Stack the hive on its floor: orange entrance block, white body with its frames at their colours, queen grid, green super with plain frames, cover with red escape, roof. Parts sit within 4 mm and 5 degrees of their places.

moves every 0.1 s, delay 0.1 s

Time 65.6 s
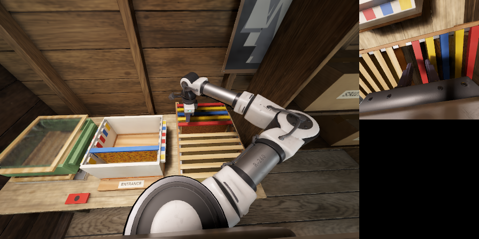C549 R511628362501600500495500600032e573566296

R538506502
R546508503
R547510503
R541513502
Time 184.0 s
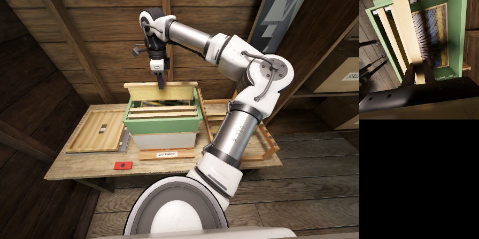C549 R479580369501600501496499600021e548538312

R500524500
R501538500
R500545500
R500540500
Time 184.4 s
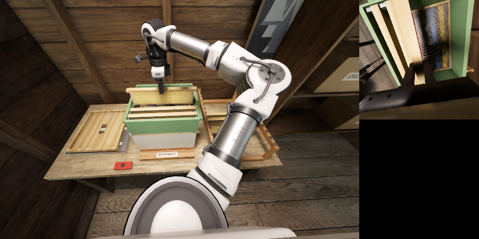C549 R480589369501600501496499600021e550542313

R500529500
R500515500
hold
hold
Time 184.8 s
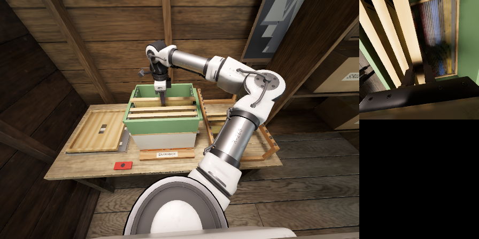C549 R480602369501600500496500600021e552548314

hold
R500500500500499499500
R500501500
R500506500
R500511500
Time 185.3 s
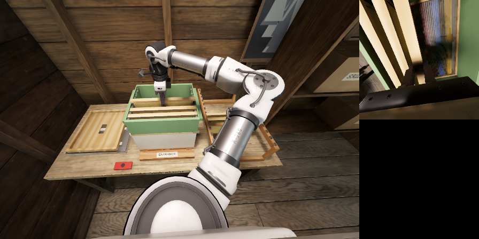C549 R480602369502600501495500600021e551548314

R500514500
R500513500
R500508500
hold
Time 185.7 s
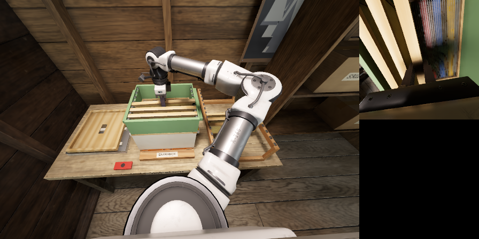C549 R479607369502600501495500600021e552550315

hold
R500501500
R500501500500500499511
hold
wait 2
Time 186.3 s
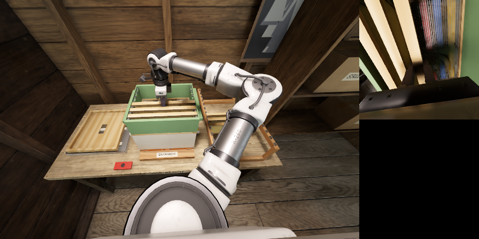C549 R479608369500600500495500600021e552551315

hold
hold
R500498500
R500487500
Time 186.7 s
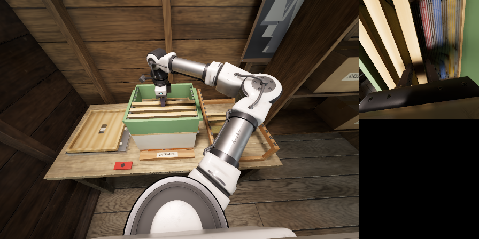C549 R479608369501600500495500600032e552550315

R501474500
R506464499
R513462499
R525471498
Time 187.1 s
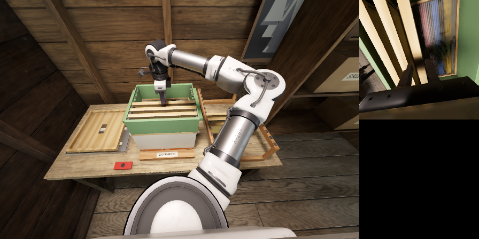C549 R480599369502600501495500600032e552546313

R536484497
R547497496
R552504496
R555508496
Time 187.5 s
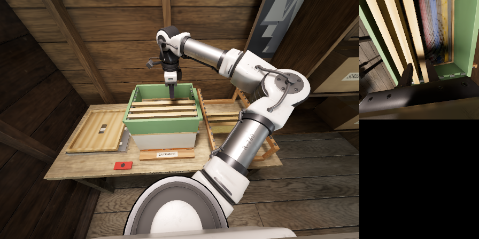C549 R494591367502600501495500600032e559544306

R555508495
R556508495
R555508495
R555509496
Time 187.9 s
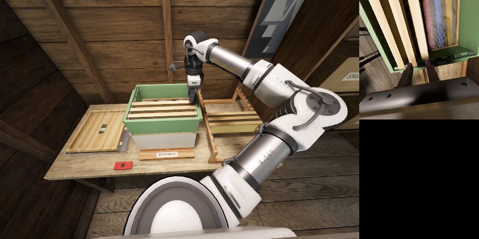C549 R517594365501600500495500600032e571548293

R555510496
R553516496
R550522496
R544532496
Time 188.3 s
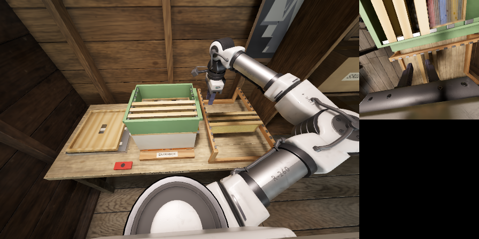C549 R540599363501600500495500600032e578553282

R538539497
R528546498
R518548499
R509542500
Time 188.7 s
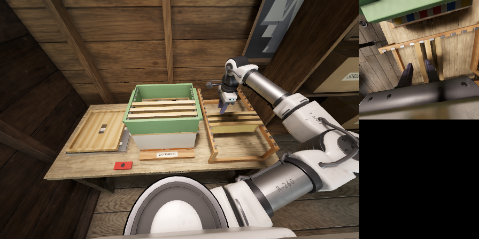C549 R556614361501600499495501600032e583562276

R504532500
R501517500
R500506499
hold
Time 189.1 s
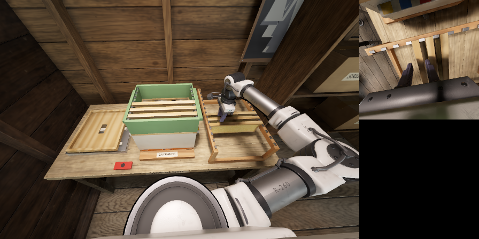C549 R558628361502600499495501600032e584569275

hold
R512501501
R525503502
R538506502
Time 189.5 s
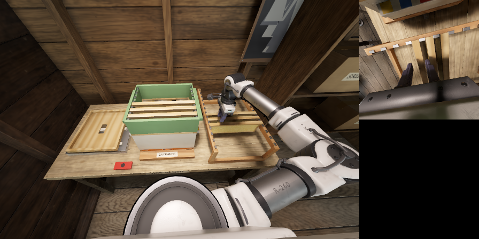C549 R560628361502600500494500600032e584569274

R545508502
R546510502
R541514502
R529521502
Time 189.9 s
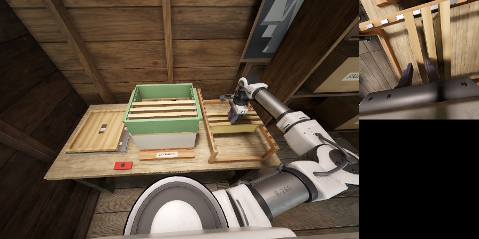C549 R577631362502600499495501600032e585571272

R518526502
R508526501
R502522500
R500514500
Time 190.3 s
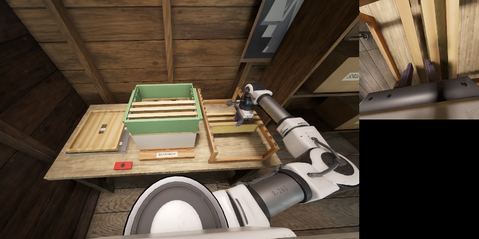C549 R586640362502600499495501600032e585576272

R500505500
hold
R499499500501500500468
hold
